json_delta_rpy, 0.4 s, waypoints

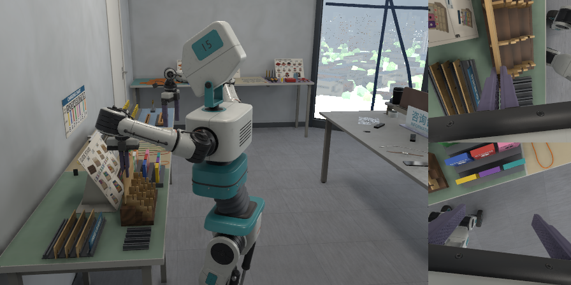R 450 -370 323, 0 0 -100, 0 -100 0, 128. L 431 128 213, 0 0 -100, -91 -42 0, 4. Base. Camera -471 1466 864, 33 -89 -31, -94 -34 0

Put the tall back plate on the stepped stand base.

{"right": {"position": {"x": 0.6, "y": 0.7, "z": 0.2}}, "left": {"position": {"x": -0.2, "y": -0.2, "z": -10.0}, "rotation": {"roll": 0.5, "pitch": -0.1, "yaw": 0.1}, "grip": 0.00}}
